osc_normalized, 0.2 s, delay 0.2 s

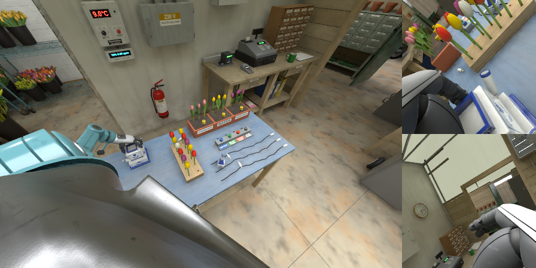R 435 -153 854, 57 79 -22, 81 -51 27, 96, tips 15 -12 123, 21 106 124, 4 106 125. L 237 645 114, 4 6 -100, -89 46 -1, 79, tips 14 1 125, 21 -95 127, 4 -92 126. Base. Head 34 49. Camera 83 44 777, 55 37 -75, 56 -83 0

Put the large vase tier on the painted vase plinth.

[0.000, 0.000, 0.000, 0.000, 0.000, 0.000, -1.00, 0.000, 0.000, 0.000, 0.000, 0.000, 0.000, 0.000, 0.000, 0.000, 0.000, 0.000, 0.000, 0.000, 0.000, 0.000, -0.73, -0.001, -0.002, 0.006, 0.000, 0.000, 0.000, 0.000, 0.000, 0.000, 0.000, 0.000, 0.000, 0.000, 0.000]
